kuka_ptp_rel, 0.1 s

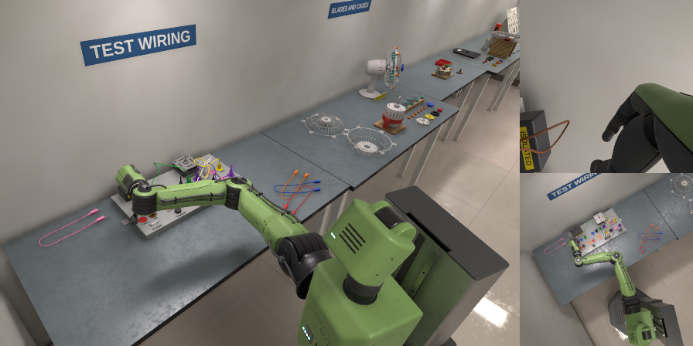R joints 9 78 94 -91 31, 390 -723 191, -41 -74 -53, 66 -64 39, 14, tips 15 26 124, 15 67 125, 7 43 74, -10 40 66. Torso joints 486. Base. Camera 449 270 957, -37 -70 -61, -91 41 9

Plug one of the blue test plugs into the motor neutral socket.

PTP_REL {A1 5.23, A2 -2.16, A3 -1.27, A4 -3.10, A5 -1.57}
GRIP(14.5)
